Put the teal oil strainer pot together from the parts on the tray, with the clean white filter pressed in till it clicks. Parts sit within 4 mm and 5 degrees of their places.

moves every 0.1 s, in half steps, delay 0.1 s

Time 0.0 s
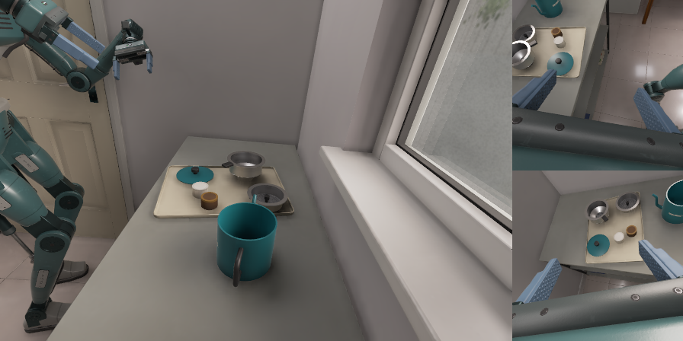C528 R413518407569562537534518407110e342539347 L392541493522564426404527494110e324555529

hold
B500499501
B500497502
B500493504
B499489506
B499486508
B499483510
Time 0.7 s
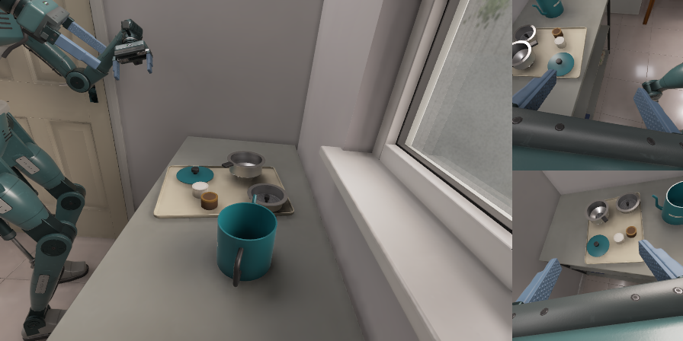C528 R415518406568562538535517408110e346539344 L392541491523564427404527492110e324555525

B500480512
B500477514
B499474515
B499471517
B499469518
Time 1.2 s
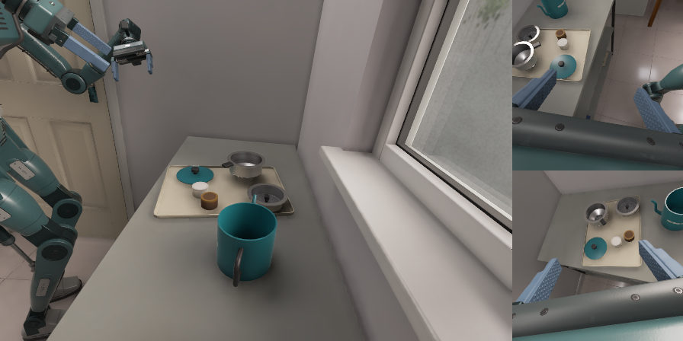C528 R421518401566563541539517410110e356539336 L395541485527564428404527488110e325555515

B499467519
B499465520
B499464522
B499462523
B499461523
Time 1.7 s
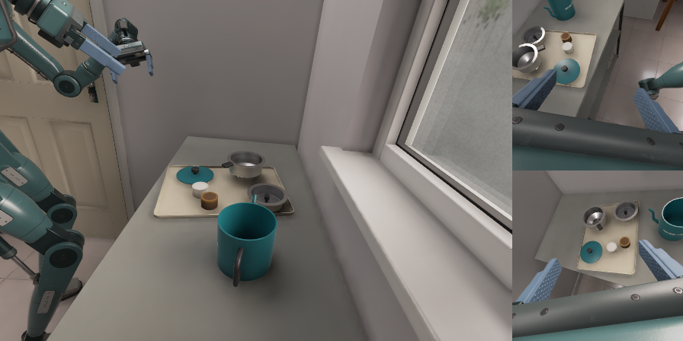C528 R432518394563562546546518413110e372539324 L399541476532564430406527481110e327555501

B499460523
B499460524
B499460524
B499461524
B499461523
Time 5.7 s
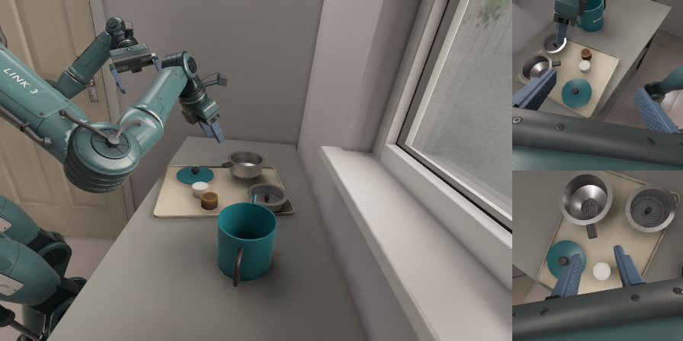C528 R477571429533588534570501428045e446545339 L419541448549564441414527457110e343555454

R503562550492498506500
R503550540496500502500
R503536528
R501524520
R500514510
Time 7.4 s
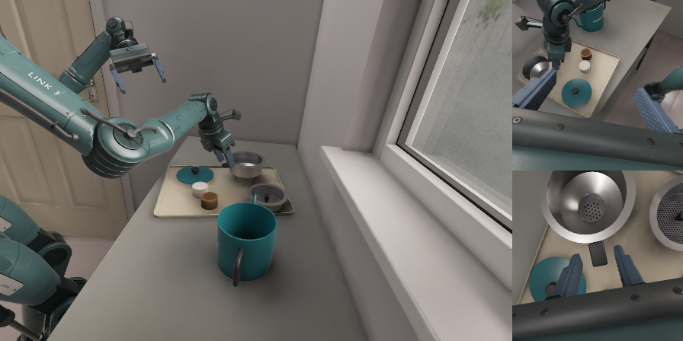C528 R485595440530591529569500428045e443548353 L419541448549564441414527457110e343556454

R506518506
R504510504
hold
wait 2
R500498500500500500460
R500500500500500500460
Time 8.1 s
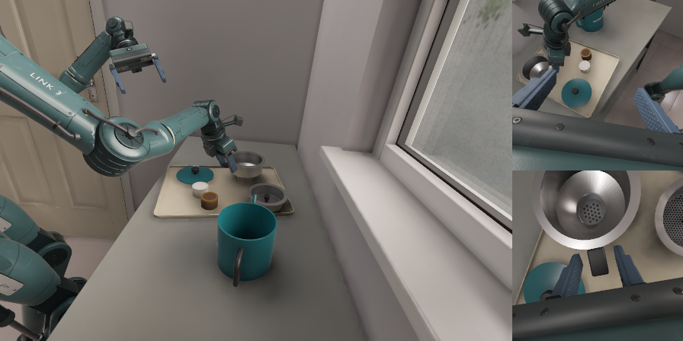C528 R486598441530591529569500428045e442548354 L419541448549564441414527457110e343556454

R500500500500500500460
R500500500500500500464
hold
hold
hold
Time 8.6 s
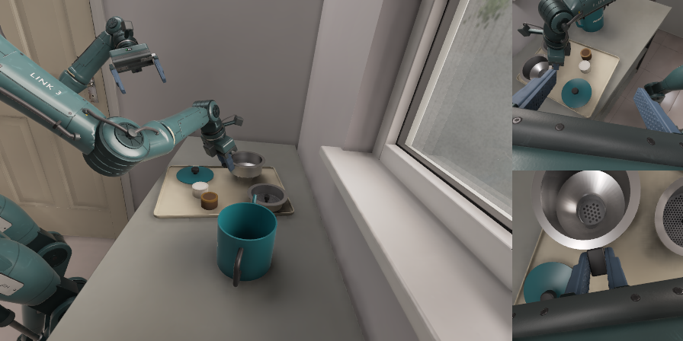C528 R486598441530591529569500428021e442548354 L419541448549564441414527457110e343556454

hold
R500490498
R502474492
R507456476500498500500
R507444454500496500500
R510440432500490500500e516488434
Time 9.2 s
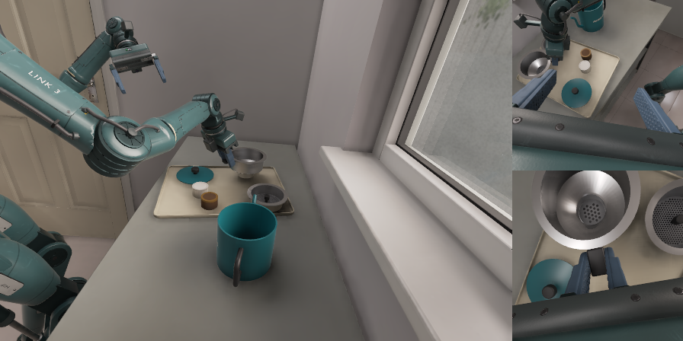C528 R487590436530591530571500429021e445546348 L419541448549564441414527457110e343556454

R512442420498484502500
R512444412498482502500
R514448410498480502500
R514452406498478500500
R514456406500478500500
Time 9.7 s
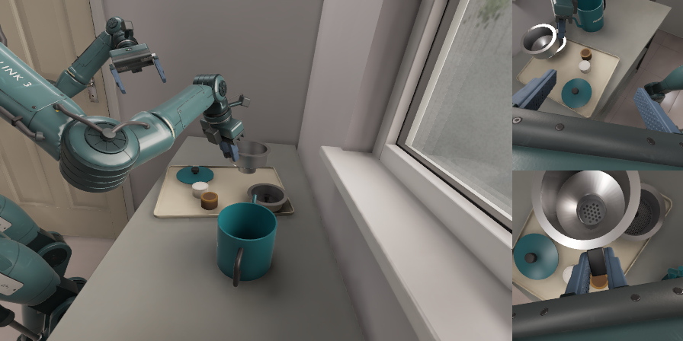C528 R490575413524591533582500442021e449539326 L419541448549564441414527457110e343555454

R512460404500480502500
R514464402500480502500
R517468400500480500500
R515472398500480500500
R512478408500482500500
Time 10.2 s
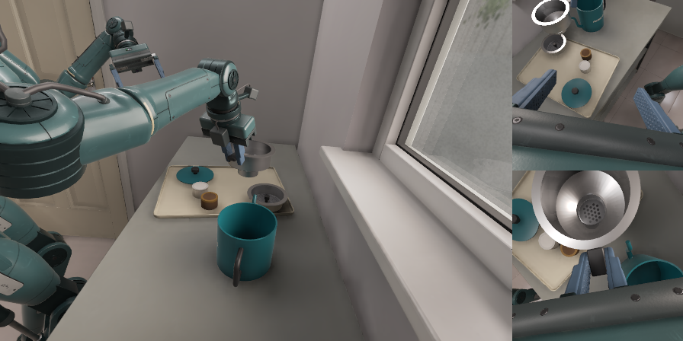C528 R494566387516592537591500459021e447522301 L419541448549564441414527457110e343555454

R510486424500484500500
R510492436500488500500
R507494442502488500500
R508494440502486500500e502326496
R510494436500486500500e498368508
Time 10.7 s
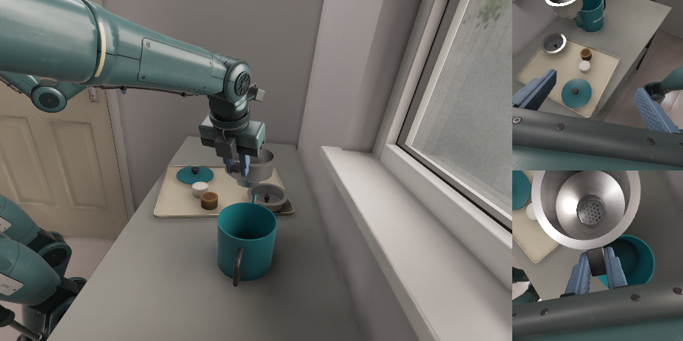C528 R495564369511591540596501472021e446490291 L419541448549564441414527457110e343556454

R516494424500490498500
R512502416502486500500
R512508410502484500500
R512508418502488500500
R508510434500494500500
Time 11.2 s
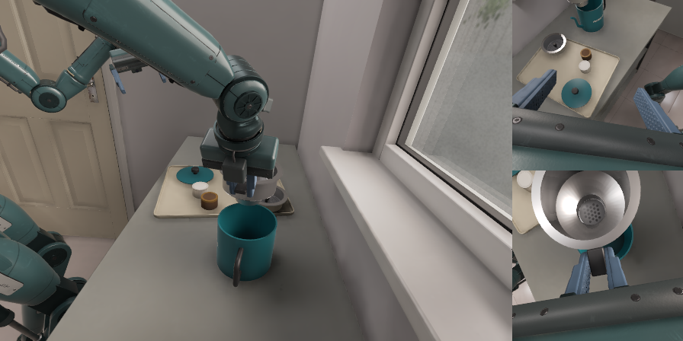C528 R499564348507590542599500483021e441477289 L419541448549564441414527457110e343555454

R505508452
R505504468
R502502484
R500500494
hold
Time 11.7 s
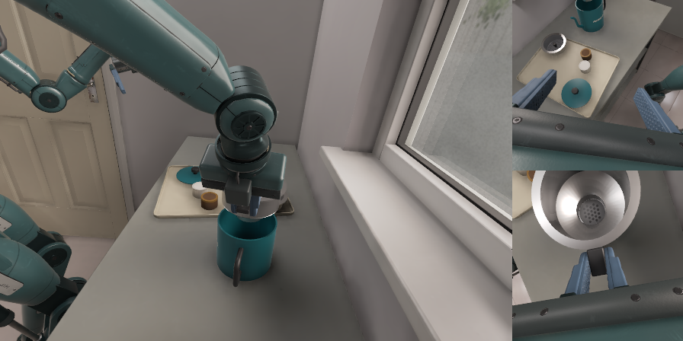C528 R500566340506591542599500484021e440476288 L419541448549564441414527457110e343555454

hold
R498518502502500498500
R496540504
R496558504
R500562500
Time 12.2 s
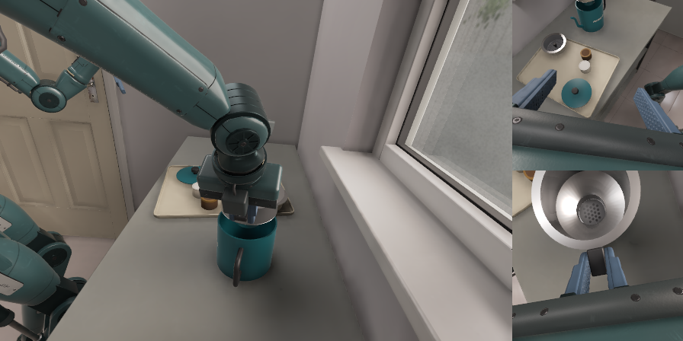C528 R500573341507590542599500484021e441481288 L419541448549564441414527457110e343555454

R498562500
R498554500
R500544500
R500536500
R500526500
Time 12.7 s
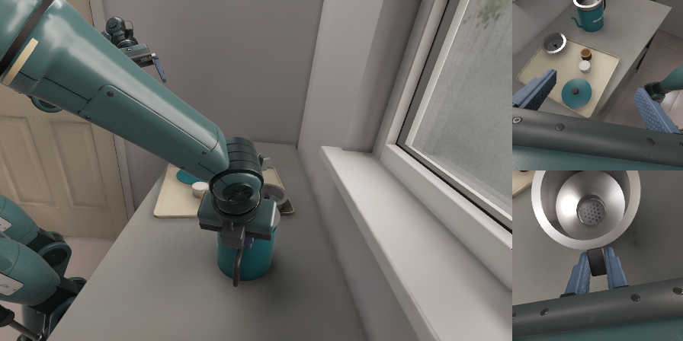C528 R500587341507590542599500484021e444491289 L419541448549564441414527457110e343555454

R500518500
hold
hold
R500500500500500500540
R500500500500500500540
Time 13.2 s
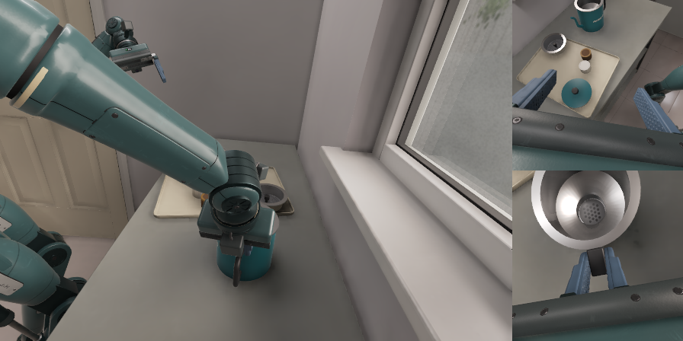C528 R500589341507590542599500484023e444492289 L419541448549564441414527457110e343555454

R500498500500500498540
R500494500500500498540
R500478500
R498462504
R494444518498500502500
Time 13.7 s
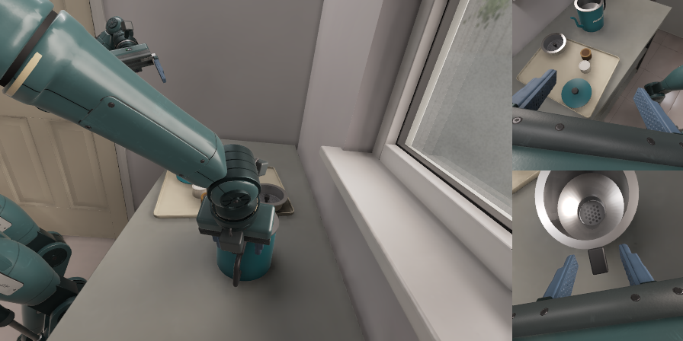C528 R500585341508590542599499484068e443489289 L419541448549564441414527457110e343555454

R485436538496498502500
R474450563492498502500
R464474583486498502500
R460496595484498504500
R462508595484498504500
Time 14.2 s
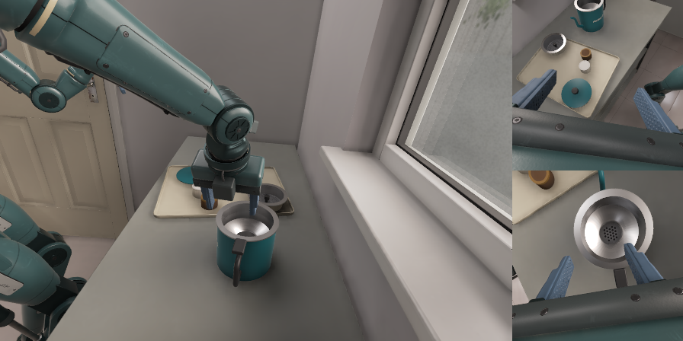C528 R492574358505594533599499486072e445488290 L419541448549564441414527457110e343555454

R464516591484500502500
R466518591486500500500
R464520593484498500500
R462520593484498502500
R462520593484498502500
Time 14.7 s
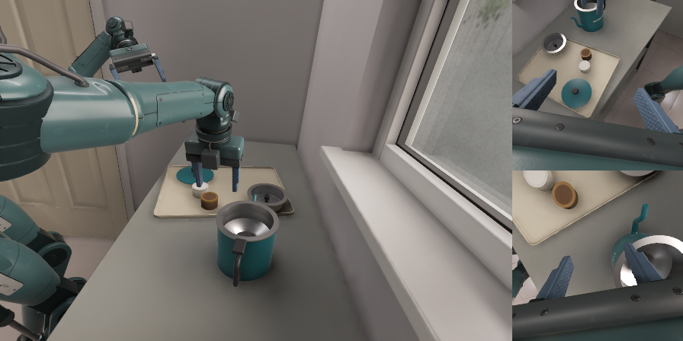C528 R482579383503598520599499487072e448524304 L419541448549564441414527457110e343555454

R460522593484498502500
R460522593484498504500
R460522591484498504500
R462524589484498502500
R464526583486498502500
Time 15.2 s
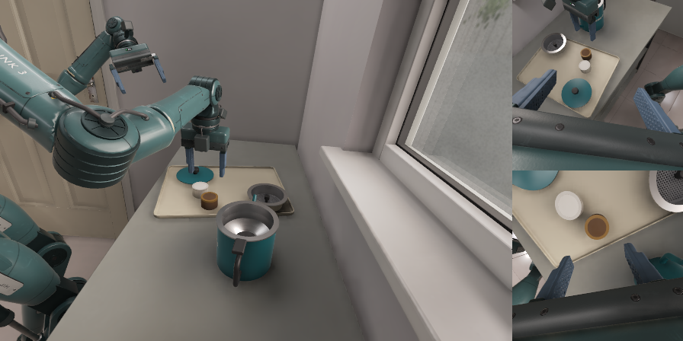C528 R472585407501600505599500489072e451538332 L419541448549564441414527457110e343555454

R470526571492498502500
R477526557496500500500
R483522540498500500500
R489516526
R496508512
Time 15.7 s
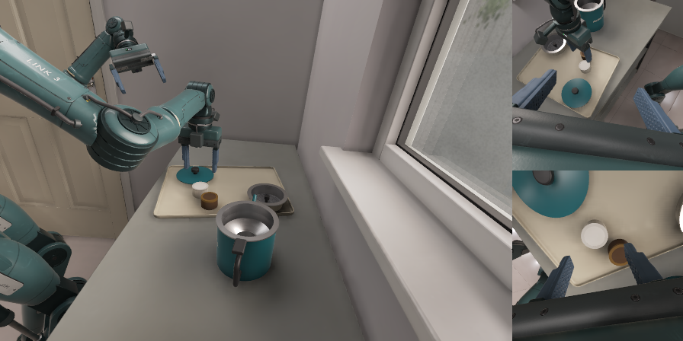C528 R466591421500600500599500490072e449541348 L419541448549564441414527457110e343555454

hold
R500500500
hold
R500502500
R500516500
R500534502
R498548502
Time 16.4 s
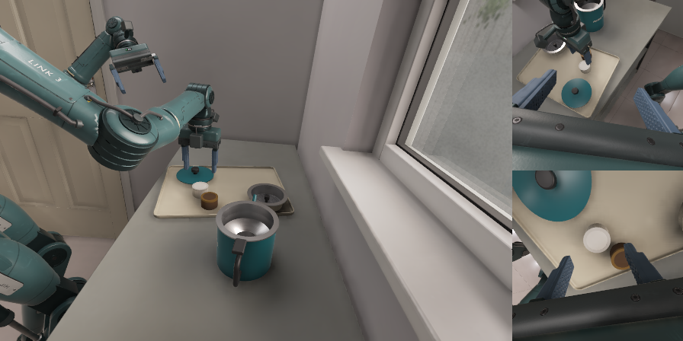C528 R466593421500600500599500490072e448542348 L419541448549564441414527457110e343555454

R498552502
R498548500
R500540500
R500530500
R500522500
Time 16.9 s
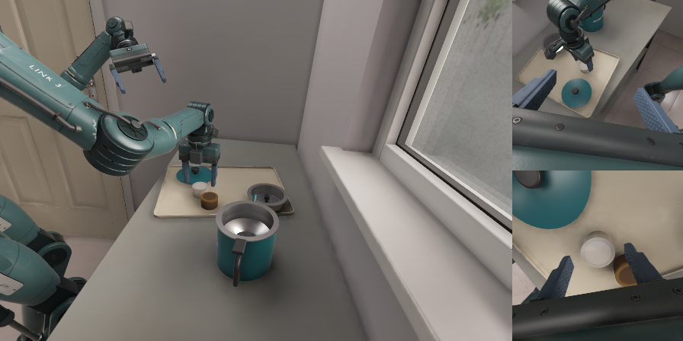C528 R466605422500600500599500489072e446545349 L419541448549564441414527457110e343555454

hold
R500504500
hold
R500500500
R500500500500500500460
R500500500500500500460
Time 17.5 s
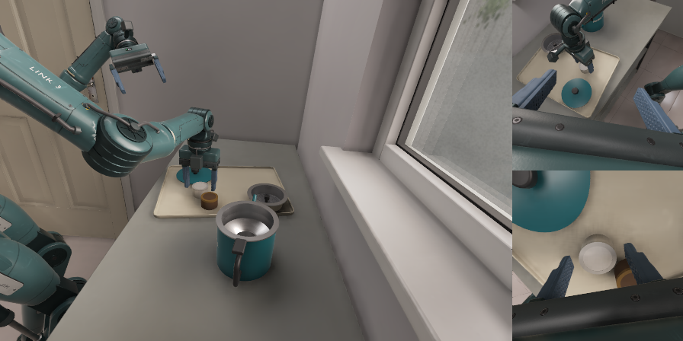C528 R466608422500600500599500489072e445546349 L419541448549564441414527457110e343555454

R500500500500500500460
R500500500500500500460
R500498500500500500460
R500498500500500500490
R500496500500500500490
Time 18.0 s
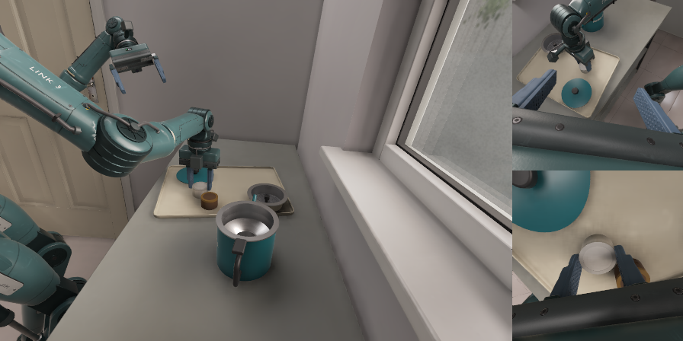C528 R466607422500600500599500490047e445545349 L419541448549564441414527457110e343555454

R500482500500500500490
R502460500
R508434498500508500500e512488492
R514416492500518500500e516484492
R522408487500526500500
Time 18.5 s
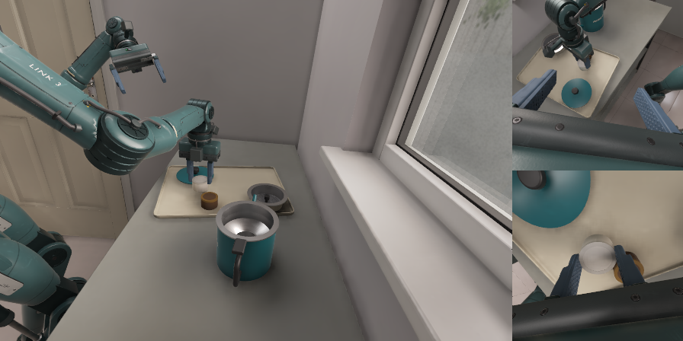C528 R467597421500600500599500486047e448543348 L419541448549564441414527457110e343556454

R533412479500534500500
R545422467500538500500
R555436455498538500500
R561452446498538500500
R566468438500538500500
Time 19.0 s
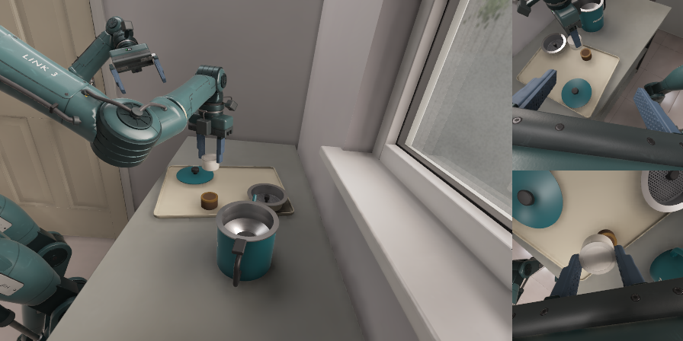C528 R478577413500600500590500456047e453536342 L419541448549564441414527457110e343556454

R564482430500536500500
R562490426500536500500
R556498419500538500500e497494452
R550502417500538500500e495494450
R542506413498536500500
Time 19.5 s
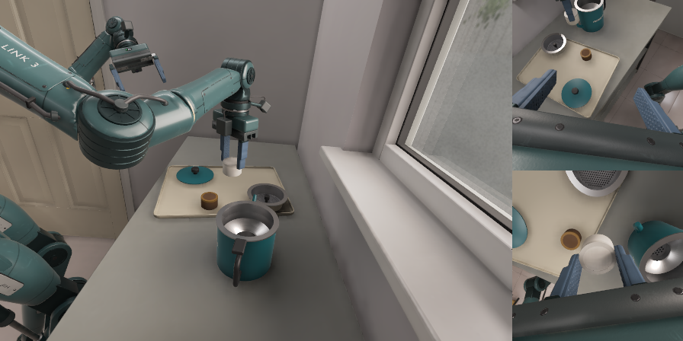C528 R493573393500600501569501428047e454532329 L419541448549564441414527457110e343555454

R538506409498536498500
R530506409500536498500
R522506411500534500500
R514506420500524500500
R510506432498514500500
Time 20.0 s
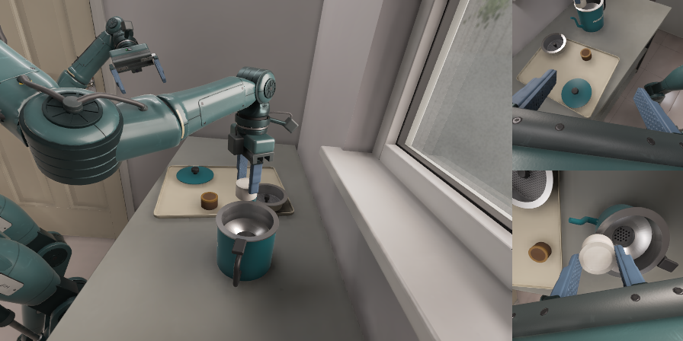C528 R502575370500600500543500410047e451528312 L419541448549564441414527457110e343555454

R505504448
R503502466500502500500
R500502484
hold
R500500500
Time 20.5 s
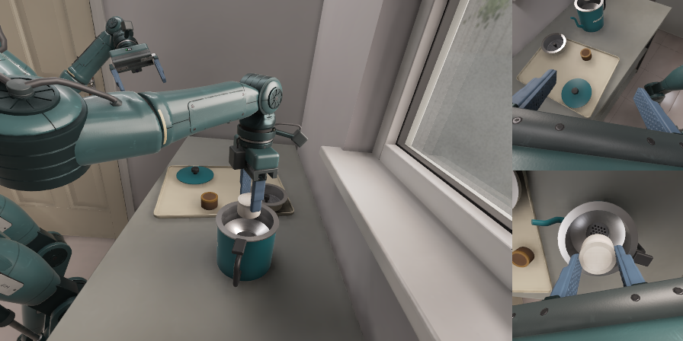C528 R503576360500600500539500408047e450525306 L419541448549564441414527457110e343555454

hold
R500504500
R500524500
R498548500
R498562500
R500564500e490528510
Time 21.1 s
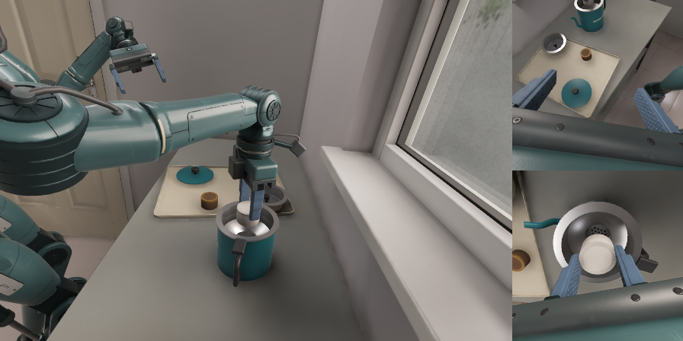C528 R503584360500600500539500408047e449527307 L419541448549564441414527457110e343555454

R500556500502500500500e490530512
R500542500e494520508
R500532500500500500500
R500526500
R498522500
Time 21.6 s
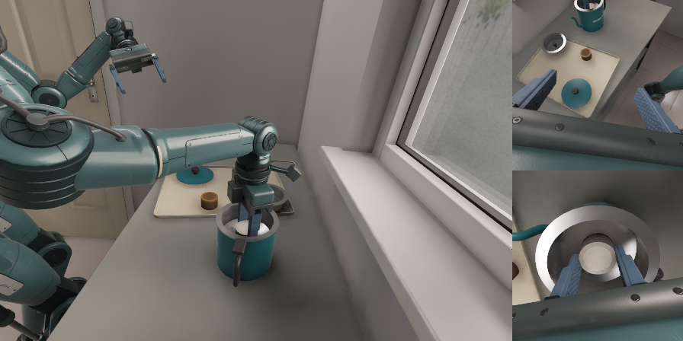C528 R503595360500600501539501408047e447533310 L419541448549564441414527457110e343556454

R498520500
R500518500
R500518500
R500520500
R500528500
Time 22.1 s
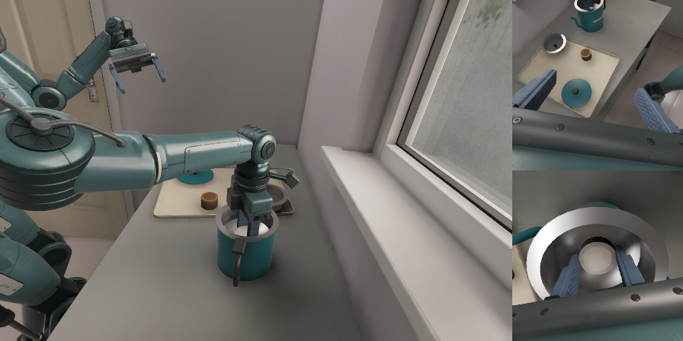C528 R503598360500600501539501408047e447534310 L419541448549564441414527457110e343555454

R500536500
R500542498
hold
hold
hold
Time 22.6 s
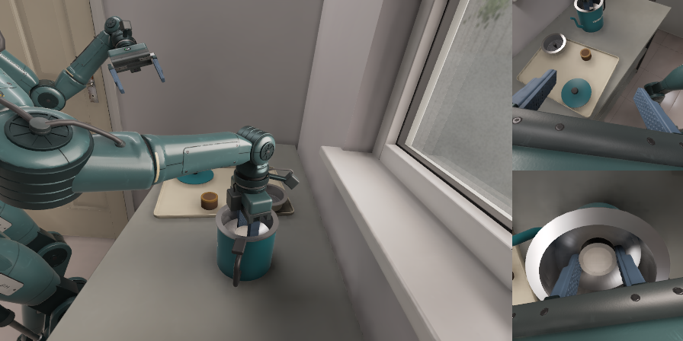C528 R503598360501600501539501408047e447534311 L418541448550564441414527457110e343556454

R500526498
R500514498
R500502498
R500494498
R500492498
hold
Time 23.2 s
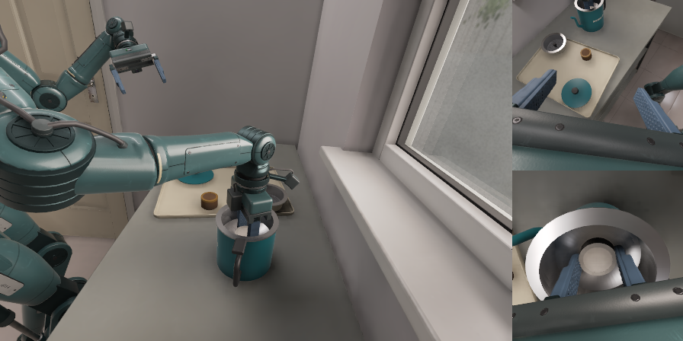C528 R503598360500600501539501408047e447533310 L419541448549564441414526457110e343556454

hold
hold
R500502500
R500506500
hold
hold
